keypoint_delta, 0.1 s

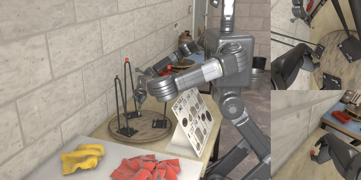R 24 763 1908, -37 93 9, 25 0 97, 20, tips 15 22 124, 15 71 125, 6 43 74, -10 40 66, -21 39 60. L -3 676 1442, -27 96 3, -7 1 -100, 7, tips 15 -31 124, 15 -62 125, 6 -43 75, -10 -40 66, -21 -39 59. Base. Camera 818, -2 37 93, 100 4 0

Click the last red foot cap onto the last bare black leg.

R500505500500500504498500495t500500500i500500500m500500500r500500499l500500500 L500500500500500496500499505t500500500i500499500m500500500r499500500l500500500 B500500500
